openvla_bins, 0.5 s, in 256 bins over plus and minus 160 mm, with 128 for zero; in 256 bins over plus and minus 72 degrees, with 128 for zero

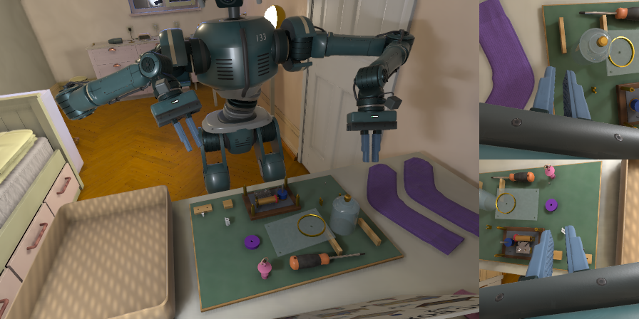R -113 -37 654, 43 90 4, -86 42 -29, 16. L 347 -5 707, 2 100 6, -100 2 10, 12. Base. Camera 590, -7 -84 -55

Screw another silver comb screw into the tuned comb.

129 155 153 132 126 138 37 128 128 128 128 128 128 28 128 128 128
